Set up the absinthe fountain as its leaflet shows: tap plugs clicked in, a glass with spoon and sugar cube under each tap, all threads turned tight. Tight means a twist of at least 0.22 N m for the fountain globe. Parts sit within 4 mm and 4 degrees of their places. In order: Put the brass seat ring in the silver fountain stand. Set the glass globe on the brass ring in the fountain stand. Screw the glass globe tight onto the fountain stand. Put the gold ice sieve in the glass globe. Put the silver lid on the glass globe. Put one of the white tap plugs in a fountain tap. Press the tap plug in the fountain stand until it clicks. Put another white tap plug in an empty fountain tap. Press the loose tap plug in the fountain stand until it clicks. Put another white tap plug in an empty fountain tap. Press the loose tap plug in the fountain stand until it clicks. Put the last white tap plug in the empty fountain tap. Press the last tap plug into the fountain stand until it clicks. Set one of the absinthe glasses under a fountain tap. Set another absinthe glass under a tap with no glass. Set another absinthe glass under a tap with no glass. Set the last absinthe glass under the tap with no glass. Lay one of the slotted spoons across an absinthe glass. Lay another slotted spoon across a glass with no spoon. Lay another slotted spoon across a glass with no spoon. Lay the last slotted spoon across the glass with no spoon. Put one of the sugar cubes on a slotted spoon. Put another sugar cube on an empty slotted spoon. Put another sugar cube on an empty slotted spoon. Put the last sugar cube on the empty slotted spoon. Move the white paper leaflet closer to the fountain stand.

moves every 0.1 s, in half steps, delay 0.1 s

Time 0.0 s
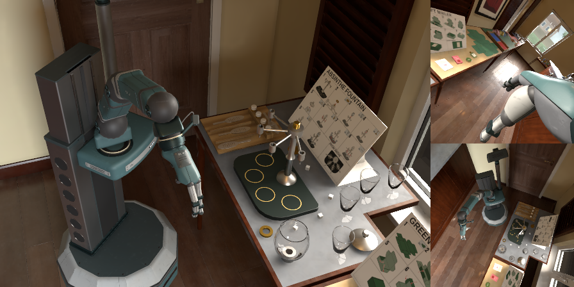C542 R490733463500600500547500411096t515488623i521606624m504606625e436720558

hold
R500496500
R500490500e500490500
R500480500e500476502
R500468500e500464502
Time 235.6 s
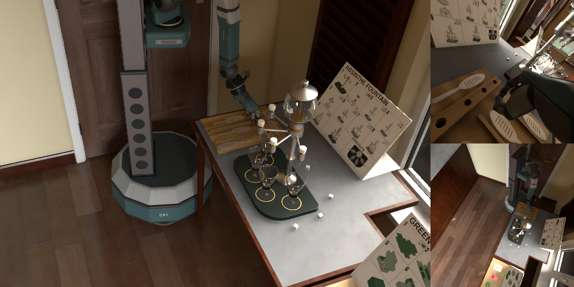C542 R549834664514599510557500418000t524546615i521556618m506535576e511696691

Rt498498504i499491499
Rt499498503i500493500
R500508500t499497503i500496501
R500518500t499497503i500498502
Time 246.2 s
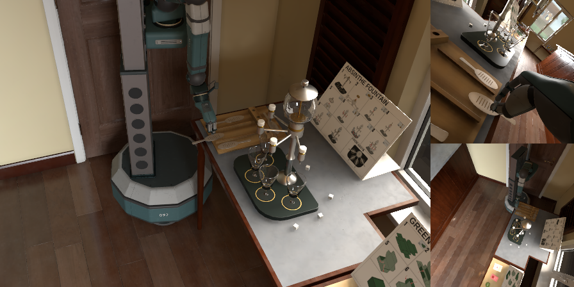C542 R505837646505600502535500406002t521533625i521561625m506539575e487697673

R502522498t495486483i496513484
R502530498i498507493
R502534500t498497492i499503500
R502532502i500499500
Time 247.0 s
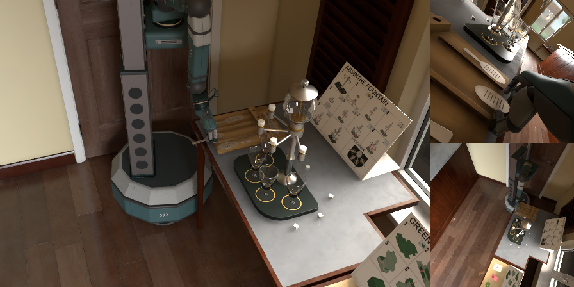C542 R506848645505600502535500406026t516518606i516576608m506543574e489707669

R500506500
hold
hold
R500502502t501504500i501495500
hold
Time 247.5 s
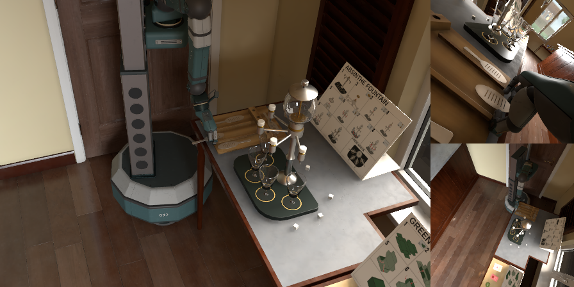C542 R506849645506600502535500406026t516518606i516576607m506543574e490708669

hold
Rt500502500i500495500
hold
Rt500501500i500496500
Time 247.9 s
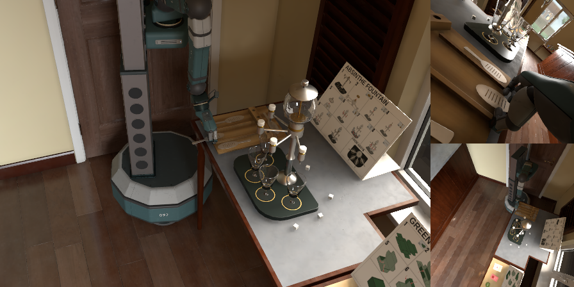C542 R506849645505600502535500406019t517523606i517570607m506543574e490708669

Rt500496500i501496500
Ri501496500
Rt500502500i500499500
Rt500506499i500498499m500500497
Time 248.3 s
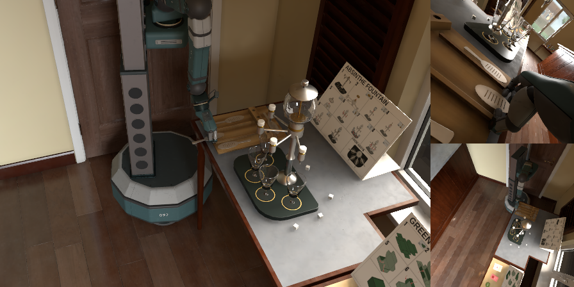C542 R506849645505600502535500406019t517520606i518565607m506543574e490708669

Rt500507499
Rt500506499i500495498m500500497
Ri501493498m500500497
Rt500506498m500500497
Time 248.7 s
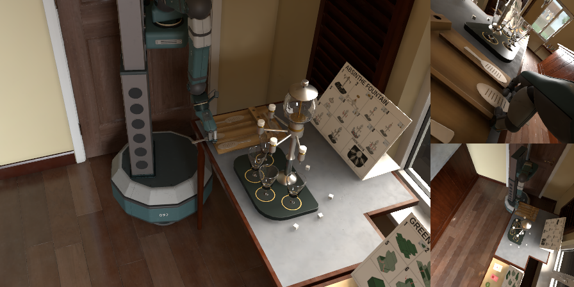C542 R506849645505600502535500406017t517524607i517567607m506543571e490708669

Ri501492497m500500497
Rt500507497i502491496m500500497
hold
Rt500508497i502490496m500500497
hold
R500500500
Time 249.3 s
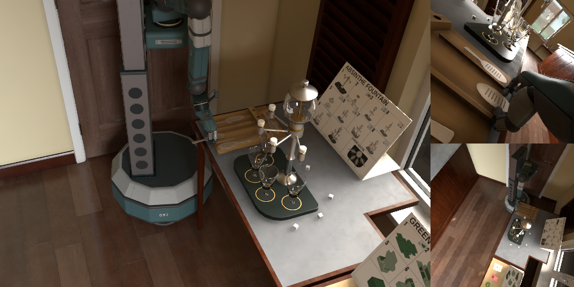C542 R506849645505600502535500406017t517524607i518567608m506544566e490708669

R500484500m500501498
R502466498
R505452491500502498500
R510446486499504496500
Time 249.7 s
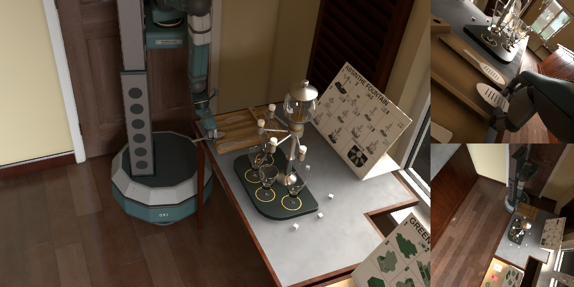C542 R506845645505600502535500406017t517524607i517567608m506544564e489705670

R518444473499506494500
R528444457500510490500
R540440441502516484500
R550436430501520480500
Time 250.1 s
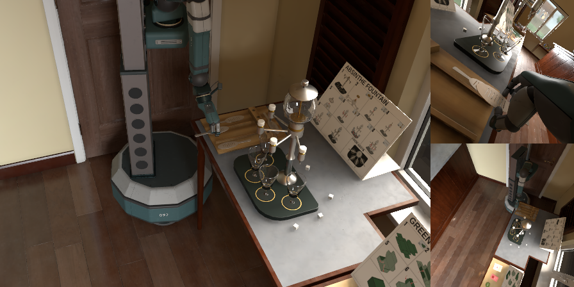C542 R510833639510599502530498405017t517524607i517567608m506545563e487694675

R552438429501522478500
R552442431500520476500
R555448425501520478500
R558452416501520478500
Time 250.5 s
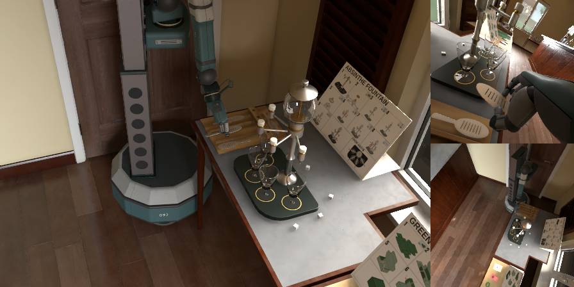C542 R522820624527596500514496401017t517524607i517567608m506545563e487688679

R561460408501518480500
R560466404503518481500
R555472409504516483500
R547478420502514486500
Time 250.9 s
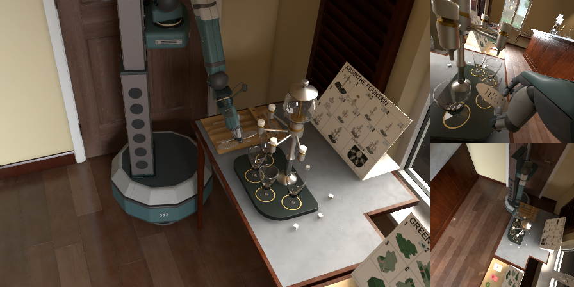C542 R536811605541591497499497400017t517524607i517567608m506545563e489691678

R537484436500510488500t499509496i502489495m500501499
R527488453501508492500
R513494476
R503498491498502498500i501490496
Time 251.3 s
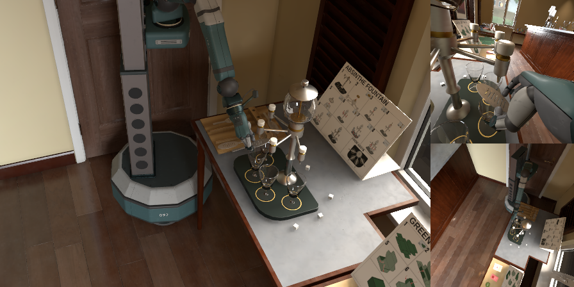C542 R545807590549587496491500400017t517524607i518567608m506545563e491698675

hold
hold
R498508500t499507497i502491496
R498516500502500502500t499505497i502492496
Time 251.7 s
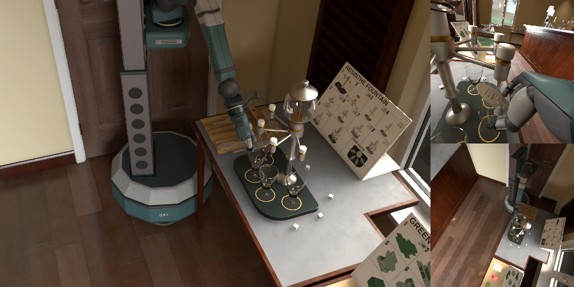C542 R546806589549587495490500400017t517524607i517568608m506546562e491698674

R498522500i502493497
R500522500t499503498i501494498
R500518500i501495498
R498514500
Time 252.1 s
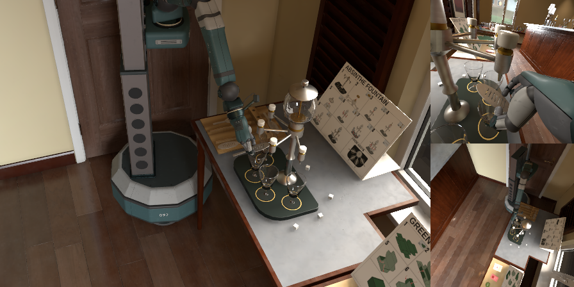C542 R545810589549587496490500400017t517524607i518568608m506546562e492701673

R498510500t499502498m500499501
R500508500i500495498
Rm500499502
R500504500i500496498
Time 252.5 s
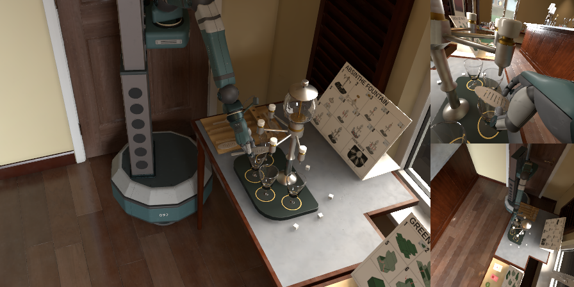C542 R545813589549587496490500400017t516525607i518568608m506545563e492703672

Rt499501499
Rm500500501
hold
Rm500500501
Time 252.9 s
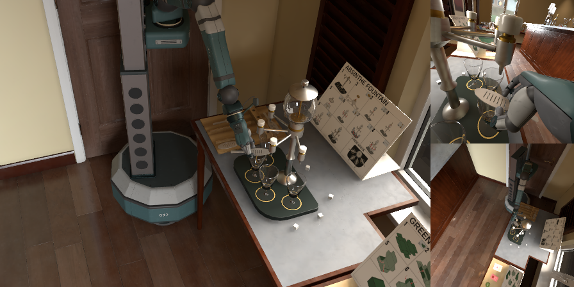C542 R545814589549587496490500400016t516525606i517568608m506544565e492703672

Ri501498499
Rt500501500i500499500
Rt500499500i500501500m500500499
Rt500496501i500503500
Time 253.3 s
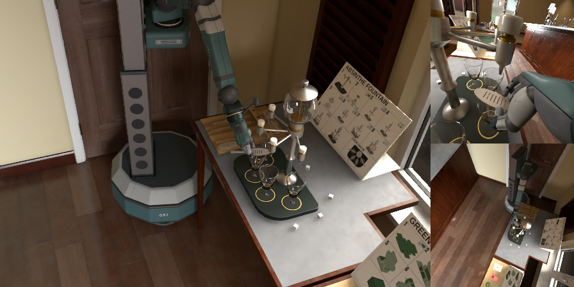C542 R545814589549587496490500400017t516525606i517568608m506544566e492703672

Rt499495500i499505500
Rt500497500i499505500m500499504
Rm500500506
Rt501500500m500499507
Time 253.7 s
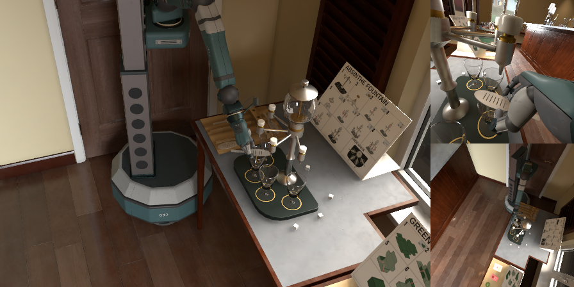C542 R545814589549587496490500400023t515520607i516572608m506544565e492703672

R500496500m500500505
R500480500m500500504
R500462502
R499458508500498502500
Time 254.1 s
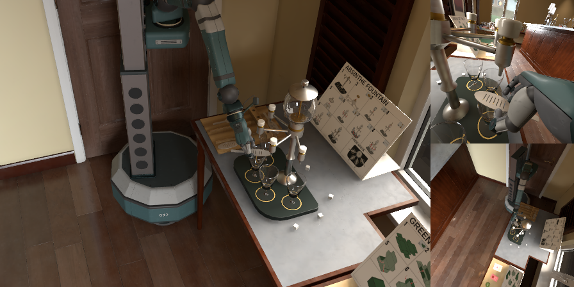C542 R545812589549587496490500400023t516520607i516574608m506543573e492702673

R496462515501496504500
R492472526499494506500
R489486536499490508500
R486504555498484514500
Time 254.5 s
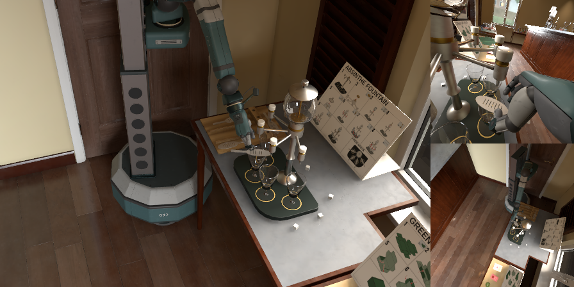C542 R544804592547588497493500400023t516520607i516574608m506544574e490695676

R482520571497478519500
R483540586495472523500
R484558597496466527500
R491574600496460529500
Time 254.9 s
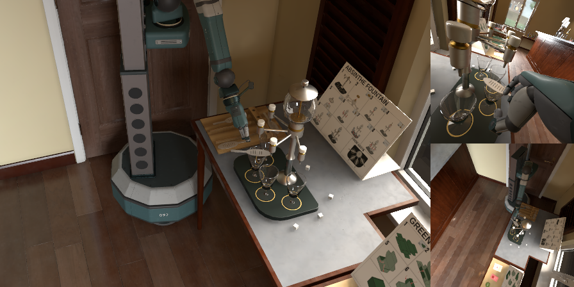C542 R540808607535594500509497400023t516520607i516574608m506544574e490689680

R497580598496458529500
R496578592496462525500
R496570583497468519500
R496556567498476514500
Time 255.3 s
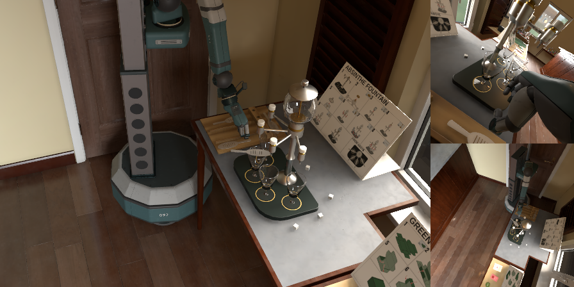C542 R536825628514599503539498408023t516520607i516574608m506544574e496693681

R498540551500482510500
R500520528499490506500
hold
hold
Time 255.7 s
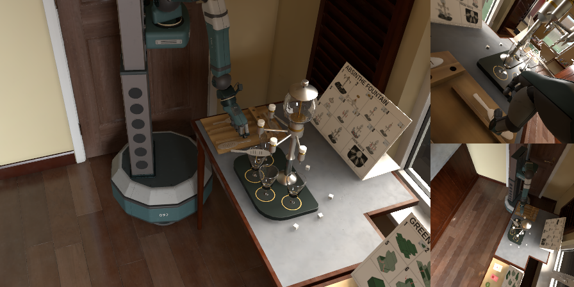C542 R535834639505600503552500414023t516520607i516574608m506544574e500697680

hold
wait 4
R500498500500500500500t502504500i501499501m500498500
hold
R500500500t502504500
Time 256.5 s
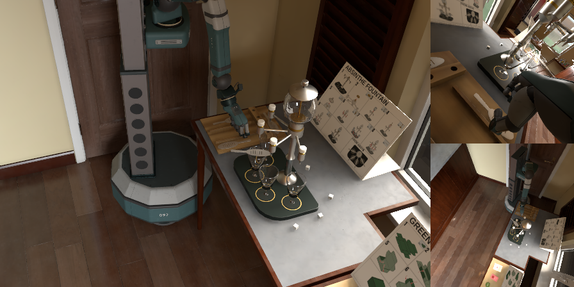C542 R535834639505600503552500414023t516521607i516574608m506543574e500697681

Rt502504500i501499501m500498500
Rt502504500i501499501
Rt502504500i501499501
Rt502504500i501499501m500498500
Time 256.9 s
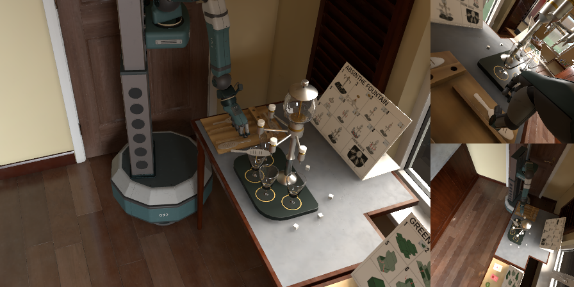C542 R535834639505600503552500414015t519526607i518572610m506541574e500697681

Rt502504500i501499501
Ri501499501
Rt502502501i501499501m500498500
Ri501499501
